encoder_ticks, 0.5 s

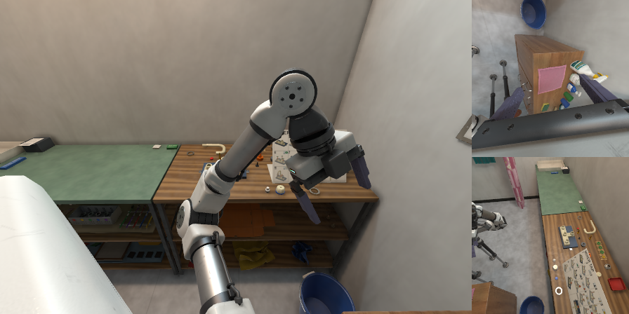R joints -62 79 29 120 58 115 57, 560 39 1214, 15 -50 -85, 77 -48 42, 110. Torso joints 650. Base. Head 36 32. Camera 242 53 1464, 68 50 -53, 59 -81 0
1348,2948,2382,3408,2710,3360,2692,110,650,0,0,2048,2460,2412

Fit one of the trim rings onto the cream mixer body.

1077,3055,2568,3560,2900,3360,3051,110,653,0,0,2048,2460,2412
